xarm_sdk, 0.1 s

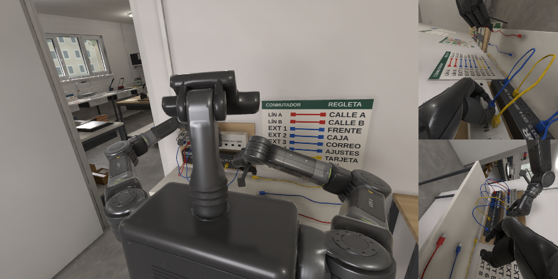R 461 41 1025, 60 -22 -77, 34 94 0, 9, tips 16 30 124, 16 63 125, 6 44 74, -10 41 66, -21 39 60. L 638 245 1049, 63 -7 -77, 8 100 -2, 0, tips 17 -37 124, 16 -60 126, 6 -45 62, -10 -43 56, -22 -42 51. Base. Camera -254 -143 1456, 84 40 -36, 40 -91 -10
right.set_servo_cartesian([460.5, 40.8, 1025.0, -179.8, 39.6, 160.5])
right.set_gripper_position(77)
right.move_thumb(15.5, 29.9, 124.4)
right.move_index(15.7, 63.5, 125.2)
right.move_middle(6.3, 43.9, 73.8)
right.move_ring(-9.6, 40.6, 65.9)
right.move_little(-21.3, 38.7, 59.8)
left.set_servo_cartesian([637.5, 244.7, 1048.6, -178.3, 39.7, 176.2])
left.set_gripper_position(3)
left.move_thumb(16.6, -37.0, 123.8)
left.move_index(16.0, -59.6, 125.6)
left.move_middle(6.2, -44.9, 62.4)
left.move_ring(-10.4, -42.8, 56.0)
left.move_little(-22.0, -41.5, 51.1)
base.move(0.0, 0.0, 0.0)

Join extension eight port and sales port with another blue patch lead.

right.set_servo_cartesian([460.6, 40.8, 1024.9, -179.8, 39.6, 160.5])
right.set_gripper_position(74)
right.move_thumb(15.5, 30.1, 124.4)
right.move_index(15.5, 63.3, 125.1)
right.move_middle(6.2, 43.2, 73.7)
right.move_little(-21.1, 38.6, 59.9)
left.set_servo_cartesian([640.1, 245.2, 1049.2, -178.5, 40.3, 176.2])
left.set_gripper_position(0)
left.move_thumb(19.5, -68.5, 107.9)
left.move_index(22.5, -26.7, 107.6)
left.move_middle(6.0, -45.0, 63.3)
left.move_ring(-10.8, -43.2, 56.4)
left.move_little(-21.6, -41.5, 51.2)
base.move(0.2, 0.0, 0.0)
